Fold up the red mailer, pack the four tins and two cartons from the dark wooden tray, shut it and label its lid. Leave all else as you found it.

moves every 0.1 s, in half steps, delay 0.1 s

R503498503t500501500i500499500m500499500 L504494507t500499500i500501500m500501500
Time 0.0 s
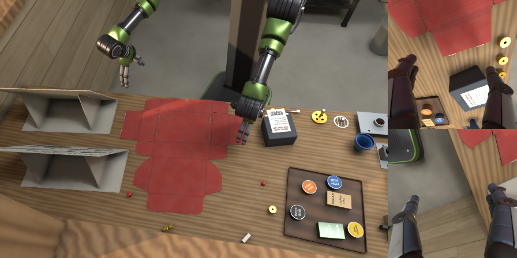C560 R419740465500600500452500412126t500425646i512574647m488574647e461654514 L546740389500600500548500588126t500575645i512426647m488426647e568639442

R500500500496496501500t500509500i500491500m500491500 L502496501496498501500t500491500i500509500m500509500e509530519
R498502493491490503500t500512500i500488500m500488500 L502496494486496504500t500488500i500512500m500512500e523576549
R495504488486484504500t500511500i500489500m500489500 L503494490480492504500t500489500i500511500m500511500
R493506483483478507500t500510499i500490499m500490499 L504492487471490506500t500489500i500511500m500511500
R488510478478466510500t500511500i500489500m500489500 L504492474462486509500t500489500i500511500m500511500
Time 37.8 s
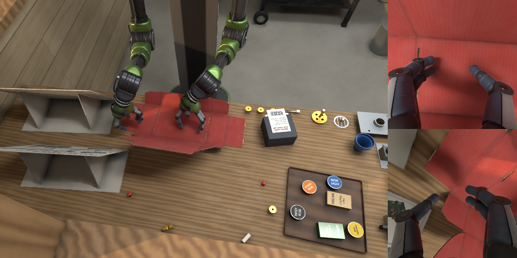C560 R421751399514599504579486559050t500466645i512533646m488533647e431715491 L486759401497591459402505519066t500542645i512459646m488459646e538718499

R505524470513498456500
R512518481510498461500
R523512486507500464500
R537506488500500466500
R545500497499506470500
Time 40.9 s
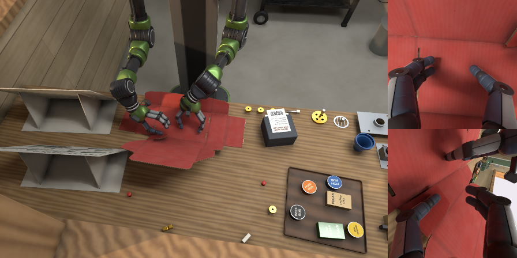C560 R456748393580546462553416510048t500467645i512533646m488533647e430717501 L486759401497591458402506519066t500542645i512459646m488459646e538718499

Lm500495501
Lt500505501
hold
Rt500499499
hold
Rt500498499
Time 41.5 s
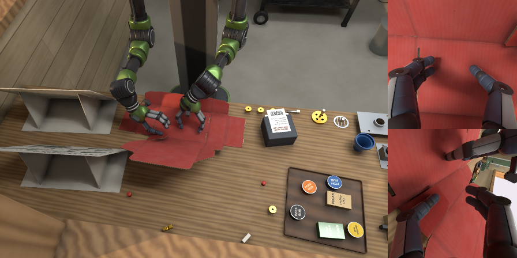C560 R456748393580546462553416510050t500466646i512533646m488533647e430717501 L485759401497591458402505520066t500542646i512459646m488459646e538718499

hold
R493496508506496500500
R482488526520490502500
R468484538529484509500t500500501
R454488541530480517500
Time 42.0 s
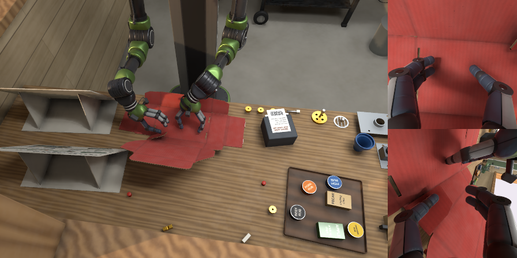C560 R454747397581550470554416505051t500465645i512533646m488533647e429717499 L486759401497591458402505520066t500542646i512459646m488459646e538718499

R444496533525478526500
R436504525521476535500
R443506523513480533500t500501500
R458500527505488526500
R478484544497496516500
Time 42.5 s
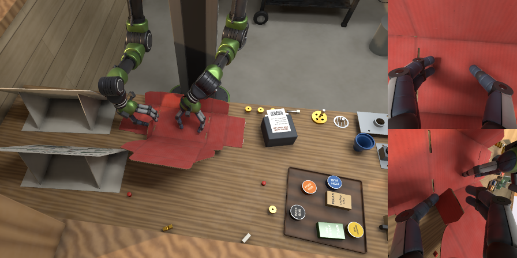C560 R441747404571570489571429504050t500465646i512533646m488533647e428715494 L485759401496591459402505520066t500542646i512459646m488459646e538718499

R493466565489502507500
R504458589483506501500 Lm500495502
R511458610478508497500 Lt500506500
R515464622476510497500
R518472629474512496500
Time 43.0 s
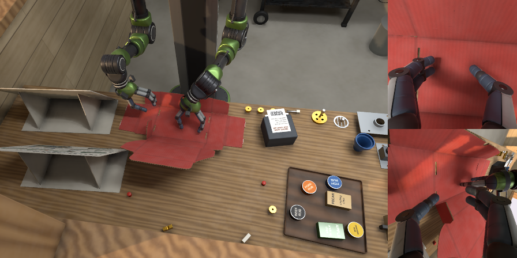C560 R441739424568569476573432510050t500466646i512533646m488533647e432719518 L486759401497591458402506520066t500542645i512459646m488459647e538718499

R514480605478510497500
R509488561
hold
hold
hold
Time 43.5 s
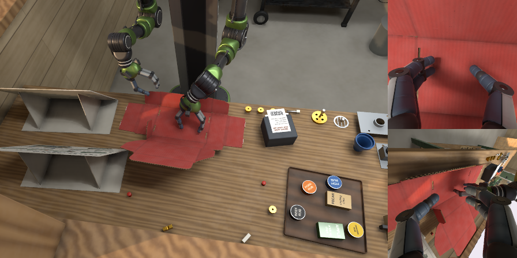C560 R443736438567566467573433513050t500466646i512533646m488533647e436717537 L486759401497591458402506519066t500542645i512459646m488459647e538718499

R501502498 Lt500505501m500494501
hold
hold
R500502500
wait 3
R509504534492504500500
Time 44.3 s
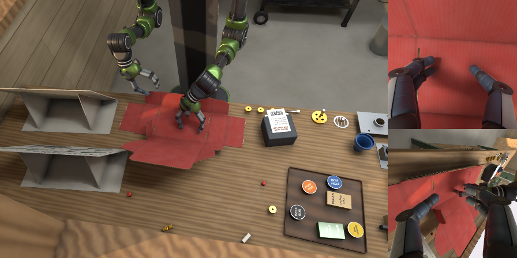C560 R443736438568566467572432513050t500466646i512533646m488533647e437717537 L485759401497591458402506520066t500542646i512459646m488459647e538718499

R513510567485506500500
R520520579484508499500
R518526564487506500500
R514522538
Lt500506500
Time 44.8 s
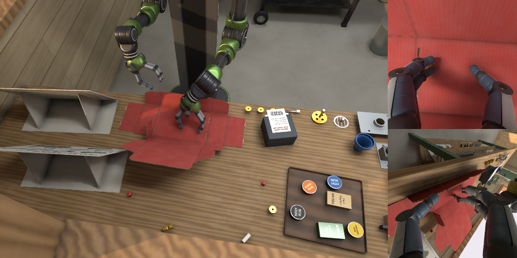C560 R446740452566562458573434517050t500466646i512533646m488533647e442709559 L485759401497591458402505520066t500542646i512459646m488459647e538718499

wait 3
Lm500494501
hold
hold
R499502496 Lt500506501
hold
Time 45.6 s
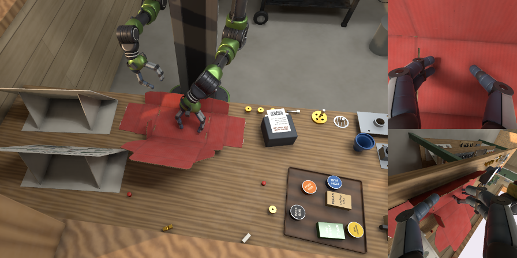C560 R446740452566562458573434517050t500466646i512533646m488533647e442709560 L486759401497591458402506520066t500542645i512459646m488459647e538718499

hold
hold
R497524489t500496500i500504500m500504500
R495546482t500492500i500508500m500508500
R494558473i500508500
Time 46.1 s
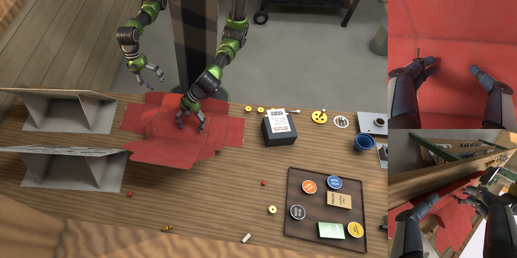C560 R445744450566562458573434517057t500462646i512536646m488536647e442709559 L486759401497591458402505520066t500542646i512459646m488459647e538718499

R495554469498498499500
R496542465496494505500
R496530465495488511500 Lt500506500
R496516465491482516500
R495508467490476520500
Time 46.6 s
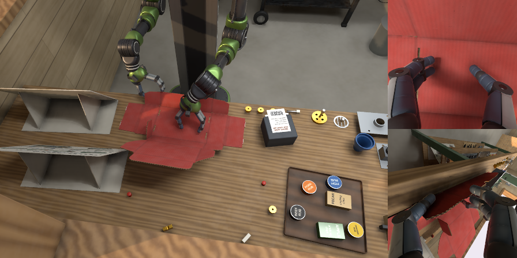C560 R444753443566564460575438524066t500458646i512541646m488541647e440712553 L486759401497591458402505520066t500542646i512459646m488459647e538718499

R495504467487474521500
R497504468487474521500
R501504469487474521500m500496500
R504502474488474519500t500500499
R506500479486472519500m500499500
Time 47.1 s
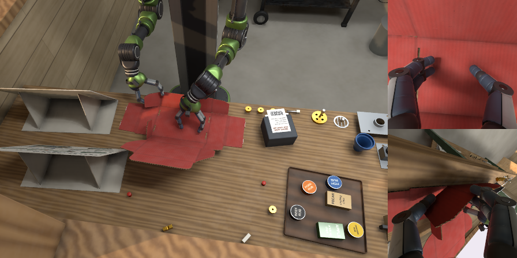C560 R444753437563571467576453545065t500459646i512541646m488541646e437714548 L485759401497591458402506520066t500542645i512459646m488459647e538718499

R506500481486472519500
R508500481487472517500t500498500
R510500482488472517500
R513500483489470515500
R515500484487470515500
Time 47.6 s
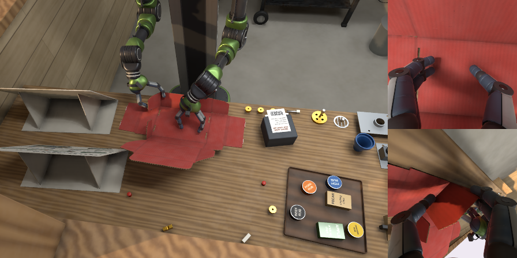C560 R446753434559576474569469565066t500458645i512541646m488541647e435715545 L485759401497591458402506520066t500542645i512459646m488459647e538718499

R517500484488470513500
R521500487490470514500m500501500
R528500490491468510500i500498500
R536502492491466508500
R544506499495466503500t500499501i500496501
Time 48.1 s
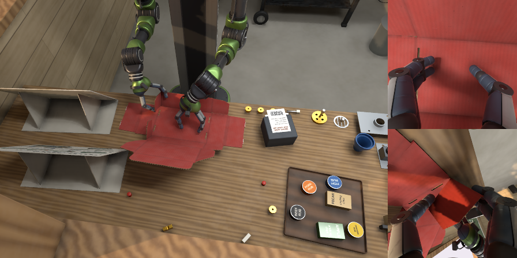C560 R450753432558579482552480583067t500457645i512544646m488538646e434716541 L485759401497591458402506520066t500542645i512459646m488458646e538718499

R550510509500466500500t500500501i500494501m500504501
R551514519506472495500m500506501
R548516527511476493500i500492500m500509501 Lm500495501
R535514523t500502500i500492500m500512501 Lt500507501
Ri500491500m500516502
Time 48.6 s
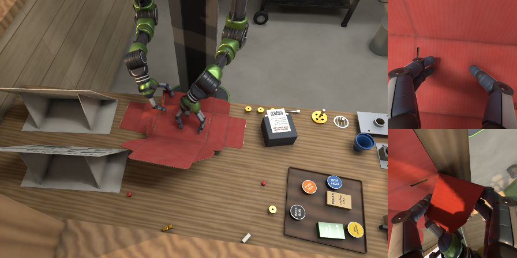C560 R459755436563578497533477592063t500457646i512544647m488530645e433717539 L485759401496591458402506520067t500542645i512459646m488456647e538718499

R511506505502498499500m500520502 Lm500498501
Rt500502500i500491499m500523502
Ri500490499m500525502 Lm500499501
Rm500528502 Lm500500501
Rt500500499i500497499m500509503
R506502502504500501500t500509498i500492499m500498501 Lm500501501
Rt500519496i500484498m500489499
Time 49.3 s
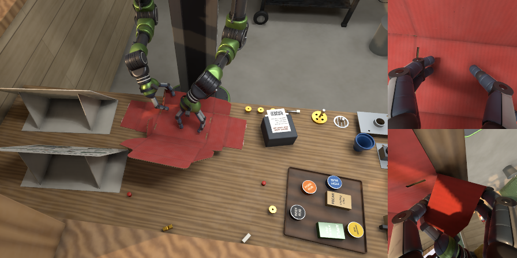C560 R460755437564577498532477592061t500458645i512544647m488529645e433716540 L485759401496591459402505521067t500542645i512459646m488456647e538718499

R506500500t500526494i500479497m500484497 Lm500502501
Rt500523495i500480497
R502494499t500523495i500475497m500488497 Lm500502501
R501492498t500519496i500474496 Lt500503500i500501500m500501500
Rt500517496i500477497m500496499 Lt500496500i500503500m500504500
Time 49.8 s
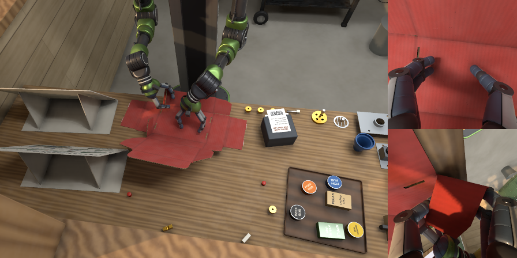C560 R461756437563577499531475592041t500469643i512542646m488511642e432717539 L486759401496591459402505521068t500543646i512459646m488457647e538718499

Rt500515497i500479498m500500501 Lt500493500i500505500m500505500
Rt500513498i500480498m500503501 Li500504500
Rt500511499i500481499m500504502 Lt500495500i500501500
R498496499t500511499i500482499m500504501 Lt500497500i500499500
Lt500498501i500498500m500506501
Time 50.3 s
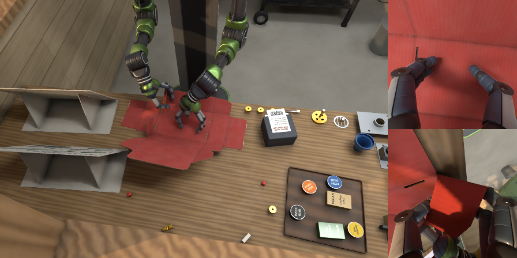C560 R461756437564577499531475592043t500467644i512543646m488512643e432717539 L485759401496591459402505521065t500541645i512463646m488455646e538718499

Ri500481498 Lt500499501i500498500
Rt500514497i500479498 Li500498500m500505501
Rm500499500
Rt500511498i500484499 Lt500499501
Rt500504500i500494500m500499500 Li500499500m500504501
R497496497499504502500t500499500i500501500m500501500
R481492486494510505500t500498500i500502500m500503500 Li500499500
R464488474491520508500t500498499i500502500m500505500
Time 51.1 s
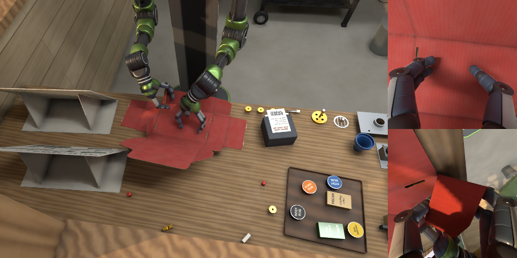C560 R461756437563577498532476591049t500463645i512545646m488513643e433717539 L485759401496591459402505521067t500542645i512460646m488455646e538718499

R447486474491528508500t500498500i500502500m500506500 Lt500500501
R439488481496534507500t500496500i500502500m500518502 Lt500498500
R433490492499534502500t500497501i500500501m500522503 Lt500497500i500501500m500503501
R435492501502532499500t500498500 Lt500496500m500503501
R455498505502522499500m500511501
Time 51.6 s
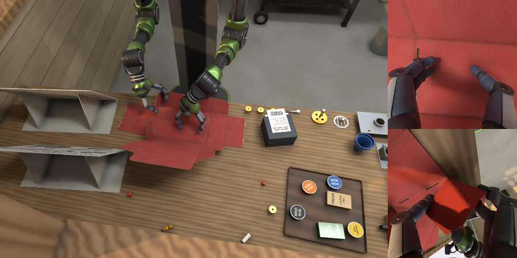C560 R448753432559579481553480582070t500456645i512553646m488533646e435716542 L485759400496591458402505519067t500543645i512460646m488458646e538718499

Rt500503500i500496501m500495500
R496502501502502501500t500509500i500493501m500497500 Lt500497500m500502501
Rt500515498i500489500m500492499
Rt500515498i500489500m500491499
Rt500506499m500497500 Li500499500
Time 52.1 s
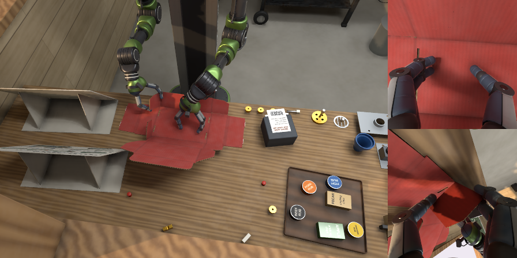C560 R444753432558579478559479578057t500466644i512546647m488534646e436716543 L485759400496591458402505519067t500543645i512461646m488458646e538718499

Rt500498501m500502501 Lt500498500
Rt500494501i500495499m500504500
R500492506t500493501i500497499m500505500 L507510511t500492500i500505500m500505501
R501472519t500494501i500498500 L507484519t500483499i500512499m500511500
R499456531499502502500t500495500i500499500m500504500 L506458527t500475495i500518497m500518498
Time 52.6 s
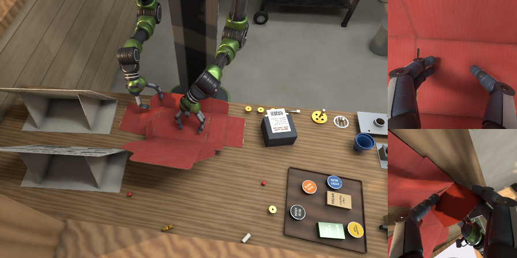C560 R444753433557579479559478578058t500464645i512543646m488536646e436715544 L485759401497591458402506520062t500541645i512462646m488460646e538718500

R493450536503506503500t500497500i500501500 L504434528t500474493i500520496m500521496
R480454532508514509500t500496500i500499500m500503500 L506438523496504499500t500506502i500496501m500499501
R460460523514524517500 L511462505490510497500
R445462515518536522500 L522486482483518493500
R439458509521546527500 L534502458472528489500
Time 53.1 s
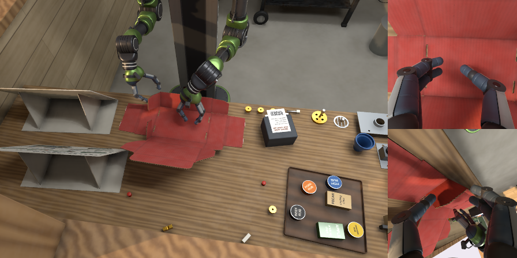C560 R439743439549584477568479570065t500458645i512542647m488540646e436715546 L487749405497590456403508523044t500531645i512470646m488469646e539718502

R445456502521550527500 L546508443463538483500
R464460493515546526500 L557506436454544478500
R490468484513536521500 L561498435450548472500
R519480472509526517500 L562492439451550468500
R543492461508516515500 L561488443453550463500
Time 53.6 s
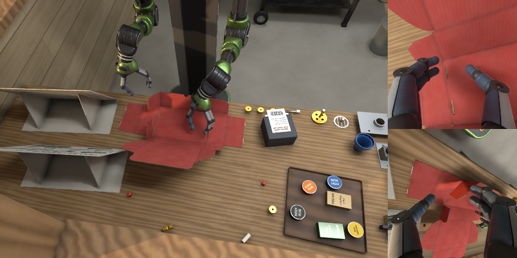C560 R430734438525594476590487541066t500458645i512542647m488540646e432717535 L499749391492573432418533546050t500534646i512467646m488467647e540719502

R568504449507504512500 L559486449455550461500
R581516447505496510500 L555484456460548461500
R585522448505490506500 L550484465464546460500
R585530448503488503500 L546484472468546459500
R586538444503484503500 L542486477473546458500
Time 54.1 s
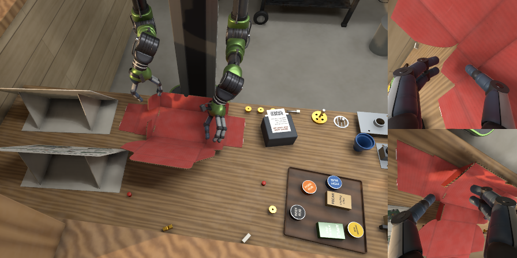C560 R445737427516597480592493540066t500458645i512542647m488540646e432719519 L511746379481553417454570555050t500534646i512467646m488467647e541718501

R579546440499486502500 L537490480477544460500
R565552436496490501500 L534492483481544461500
R546552439492494500500 L533494487482544463500
R524550447492498500500 L530496490484544462500
R512548462494502500500 L530498492486546462500
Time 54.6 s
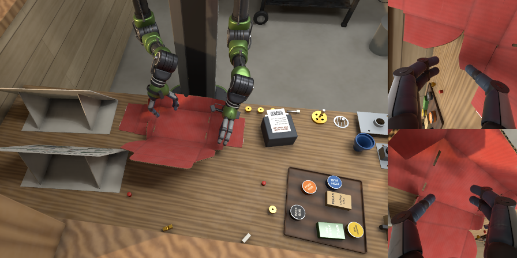C560 R460748413516597480588495547066t500458645i512542647m488540646e436718509 L519743375466546418497586550050t500534646i512467646m488467647e542718497

R506552475 L529500494489548461500
R507556485 L530502497491552460500
R505558491 L530506499492558456500
R503548497 L531508501494562457500
R500528500 L529510502498564458500
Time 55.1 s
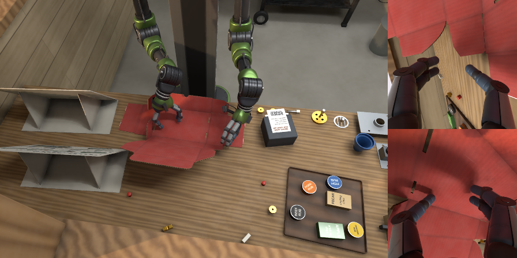C560 R462759407516596478589496546066t500458645i512542646m488540646e437718507 L526744374451554431543584535050t500534646i512467646m488467647e543717490

L524516503501564463500
Rt500500501 L519516499502564465500
L515514498503562470500
Ri500499502 L511512499504560472500
L508512500505560476500
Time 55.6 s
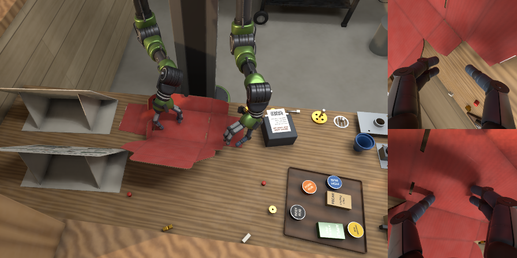C560 R462759407515596477589497546066t500458645i512542645m488540646e437718507 L531748376440569460574567505050t500534646i512467646m488467647e544714480

Rt500500502 L504510499504560478500
L501508496505558483500
Ri500498503 L495506494505558485500
L492506493503558489500
L488504492503558490500
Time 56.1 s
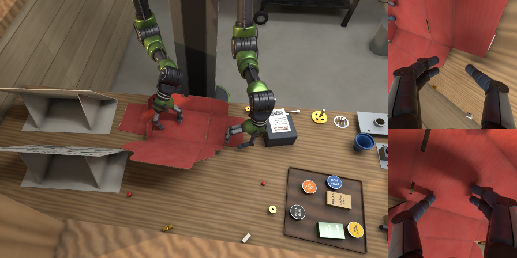C560 R462759407515596477589497546066t500458646i512542646m488540646e437718507 L531750376439579491577556471050t500534646i512467646m488467647e545710470

Ri500498502 L486504492502556494500
L480502490501556496500
L476504489501556498500
L471502485500556500500
Rt500499500 L469502484498552501500
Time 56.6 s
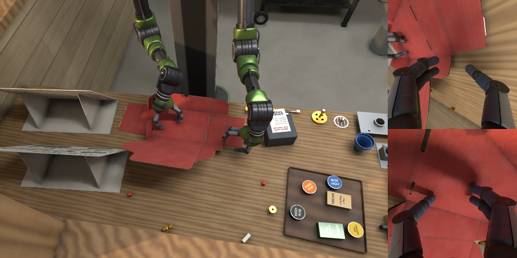C560 R462759407516596477589497546066t500458646i512542647m488540646e437718507 L527751375445581519559554440050t500534646i512467646m488467647e544704459

L467500484497548503500
L472500487497538503500
L483498493499522504500
L494500498499508502500
L498500499
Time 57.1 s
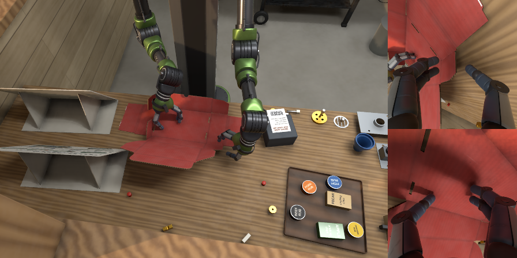C560 R462759407516596478589496546066t500458645i512542647m488540646e437718507 L522751373451580533538554425050t500534646i512467646m488467647e542700453

Ri500497502
hold
Ri500497501
hold
L499502498
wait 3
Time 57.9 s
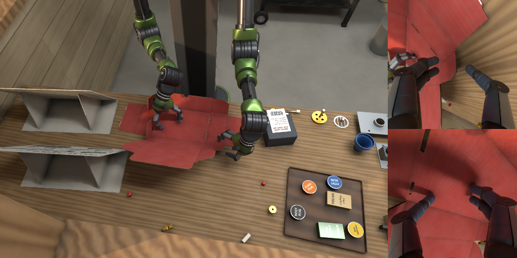C560 R462759407516596477589496546066t500458645i512541646m488540646e437718507 L522751372451580533538554425050t500534646i512467646m488467647e542700453

Rt500500501 L479508506
L461514513
L447516517
Ri500497502 L449510518502496501500
L464498523506486500500
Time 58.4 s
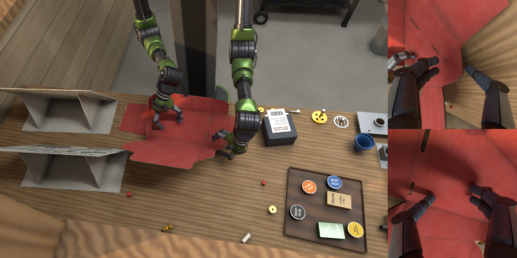C560 R462759407516596477589496546066t500458645i512541646m488540646e437718507 L514753375450580533538554425050t500534646i512467646m488467647e539702456

L479490529510476501500
L490484534512470502500
Rt500499501 L493482536514468502500
L492482535516468503500
L488482532517468505500
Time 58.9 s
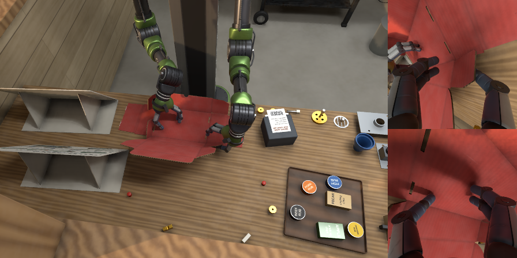C560 R462759407516596477589496546066t500458646i512541647m488540646e437718507 L511750382443577528552561440051t500535646i512467646m488467647e539706462

L484482531519470508500
Ri500496501 L481482528518470510500
L477486527517470512500
L474488525516472515500t500498500
L468492524516472517500
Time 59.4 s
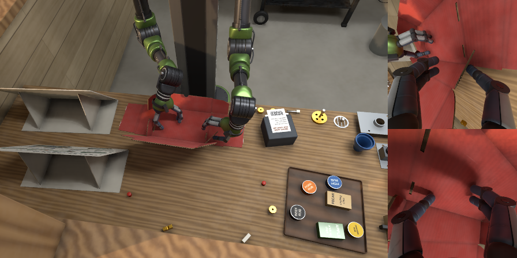C560 R462759407516596477589496546066t500458646i512541646m488540646e437718507 L506746389431569522559572462051t500535646i512467646m488467647e540709468

L465494521515472519500
L457498516510474522500
L450504512505474525500
L443508502494476525500t500499499
L440512490487478523500
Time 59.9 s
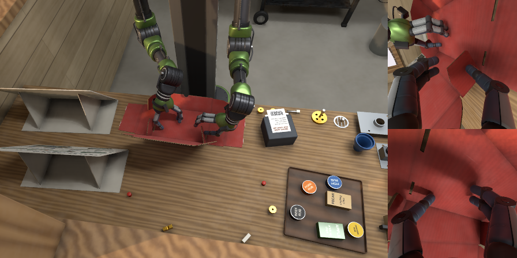C560 R462759407516596477589497546066t500458646i512541646m488540646e437718507 L496745392417555510552583478050t500534646i512467646m488467647e540712475

Rt500500501 L443518481480480519500
L457518477479484515500
L488506492494496505500
L524490509512508493500t500500501
Ri500496502 L554484516520518483500
